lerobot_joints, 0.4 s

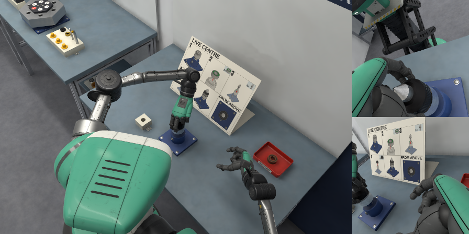R joints 53 60 -47 123 -95 41 -126, 459 -33 200, -21 79 -57, 97 25 -1, 43, tips 15 7 124, 15 86 125, 6 44 74, -10 40 66, -21 39 59. L joints 109 44 -108 75 130 -104 -125, 479 241 136, 1 0 -100, 91 42 0, 57, tips 15 -11 124, 25 -83 125, 6 -83 125, -10 -43 56, -22 -42 51. Torso joints 224. Base. Camera -60 -335 1170, 42 46 -78, 74 -68 0
{"right_j1.pos": 53.4, "right_j2.pos": 59.8, "right_j3.pos": -47.4, "right_j4.pos": 123.0, "right_j5.pos": -94.9, "right_j6.pos": 40.8, "right_j7.pos": -125.6, "right_grip.pos": 45, "right_thumb_x.pos": 14.7, "right_thumb_y.pos": 7.0, "right_thumb_z.pos": 124.3, "right_index_x.pos": 14.9, "right_index_y.pos": 86.1, "right_index_z.pos": 125.4, "right_middle_x.pos": 6.4, "right_middle_y.pos": 43.8, "right_middle_z.pos": 73.8, "right_ring_x.pos": -9.7, "right_ring_y.pos": 40.2, "right_ring_z.pos": 65.7, "right_little_x.pos": -21.5, "right_little_y.pos": 39.4, "right_little_z.pos": 59.2, "left_j1.pos": 109.0, "left_j2.pos": 44.0, "left_j3.pos": -107.9, "left_j4.pos": 74.9, "left_j5.pos": 129.8, "left_j6.pos": -103.6, "left_j7.pos": -125.0, "left_grip.pos": 59, "left_thumb_x.pos": 14.7, "left_thumb_y.pos": -11.1, "left_thumb_z.pos": 124.4, "left_index_x.pos": 24.5, "left_index_y.pos": -82.8, "left_index_z.pos": 125.3, "left_middle_x.pos": 6.0, "left_middle_y.pos": -83.3, "left_middle_z.pos": 125.4, "left_ring_x.pos": -10.1, "left_ring_y.pos": -43.4, "left_ring_z.pos": 55.8, "left_little_x.pos": -21.8, "left_little_y.pos": -41.6, "left_little_z.pos": 51.0, "t1.pos": 223.8, "forward.pos": 0.0, "left.pos": 0.0, "turn_left.pos": 0.0}

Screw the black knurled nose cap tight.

{"right_j1.pos": 53.3, "right_j2.pos": 59.8, "right_j3.pos": -47.5, "right_j4.pos": 122.9, "right_j5.pos": -94.9, "right_j6.pos": 40.7, "right_j7.pos": -125.8, "right_grip.pos": 45, "right_thumb_x.pos": 14.7, "right_thumb_y.pos": 7.2, "right_thumb_z.pos": 124.3, "right_index_x.pos": 14.9, "right_index_y.pos": 86.3, "right_index_z.pos": 125.4, "right_middle_x.pos": 6.4, "right_middle_y.pos": 44.0, "right_middle_z.pos": 73.7, "right_ring_x.pos": -9.8, "right_ring_y.pos": 40.7, "right_ring_z.pos": 65.3, "right_little_x.pos": -21.0, "right_little_y.pos": 39.2, "right_little_z.pos": 59.3, "left_j1.pos": 111.3, "left_j2.pos": 62.1, "left_j3.pos": -108.2, "left_j4.pos": 91.0, "left_j5.pos": 132.2, "left_j6.pos": -75.0, "left_j7.pos": -81.5, "left_grip.pos": 65, "left_thumb_x.pos": 15.5, "left_thumb_y.pos": -8.4, "left_thumb_z.pos": 124.3, "left_index_x.pos": 23.4, "left_index_y.pos": -86.1, "left_index_z.pos": 125.3, "left_middle_x.pos": 6.0, "left_middle_y.pos": -85.0, "left_middle_z.pos": 125.6, "left_ring_x.pos": -10.0, "left_ring_y.pos": -41.8, "left_ring_z.pos": 62.5, "left_little_x.pos": -21.8, "left_little_y.pos": -39.4, "left_little_z.pos": 55.6, "t1.pos": 224.8, "forward.pos": 0.0, "left.pos": 0.0, "turn_left.pos": 0.0}
